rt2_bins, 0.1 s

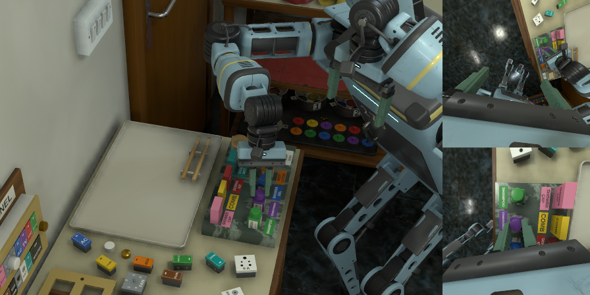R 483 -22 89, 14 26 -96, 88 -48 0, 23. L 399 159 434, 0 -1 -100, 22 -98 1, 110. Base. Camera 1214 968 1255, -40 -65 -64, -86 51 3

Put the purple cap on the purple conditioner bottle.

0 128 128 128 128 128 128 173 128 128 128 128 128 128 0 128 128 128
